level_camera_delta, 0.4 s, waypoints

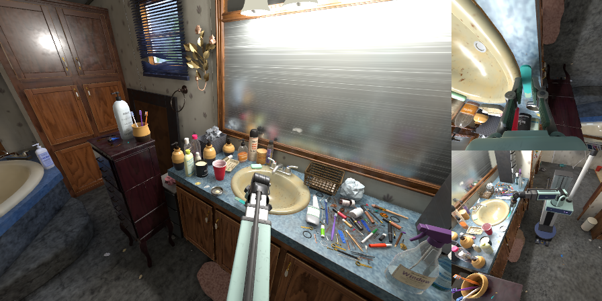R 122 693 718, -12 92 38, -70 19 -69, 17. Base. Camera 749, 0 46 89, 100 0 0

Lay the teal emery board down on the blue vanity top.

R530527480493503522483 B500500500
